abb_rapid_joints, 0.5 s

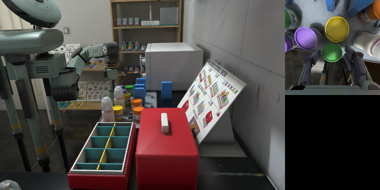R joints -90 105 55 140 53 99 -58, 466 59 70, -1 0 -100, 1 -100 0, 71. Torso joints 609. Base. Camera 514 -997 451, 10 93 -35, 99 -12 -3
MoveAbsJ [-90.0,105.0,55.4,140.0,53.2,98.9,-58.1], vmax, fine, tool0;
g_MoveTo 71.1;
Set_torso [608.9];
Set_base [0.0,0.0,0.0];

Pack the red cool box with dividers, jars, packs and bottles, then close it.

MoveAbsJ [-90.0,105.0,55.3,140.0,53.2,98.9,-58.1], vmax, fine, tool0;
g_MoveTo 47.0;
Set_base [-0.2,0.1,0.0];
